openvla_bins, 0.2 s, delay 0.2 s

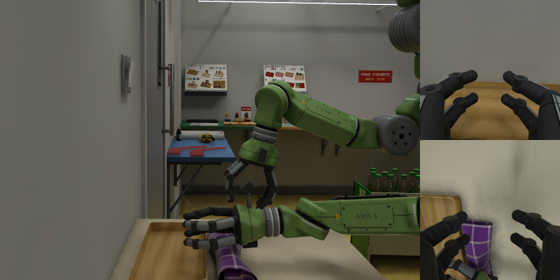R 88 144 1065, -26 96 11, 96 26 7, 60, tips 18 -38 146, 18 38 147, -18 38 146, -18 -38 147. L -40 181 887, -100 8 -3, -4 -12 99, 34, tips 18 25 146, 18 -25 146, -18 -25 147, -18 25 146. Base. Camera 372, 1 -99 -12

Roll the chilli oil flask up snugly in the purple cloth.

128 128 128 128 128 128 120 128 128 128 128 128 128 128 128 128 128 128 128 128 128 128 128 128 128 70 128 128 128 128 128 128 128 128 128 128 128 128 128 128 128
